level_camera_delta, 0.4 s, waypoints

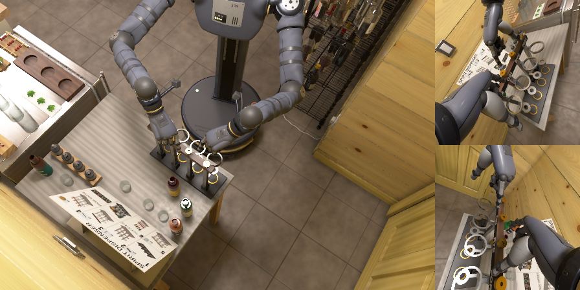R -118 1167 561, 1 100 0, 53 0 -85, 72, tips 15 -12 123, 15 105 123, 6 43 74, -10 40 66, -21 39 60. L 44 1165 534, 0 100 0, 97 0 23, 72, tips 15 12 123, 15 -106 123, 6 -44 74, -10 -40 66, -21 -39 60. Base. Camera 1463, 4 91 42, 100 -4 0

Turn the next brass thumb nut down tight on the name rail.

R500509500500500500501t500500500i500500500m500500499r500500500l499500499 L500509501500500501501t500500500i500500500m500500501r500500500l500500500 B500500500
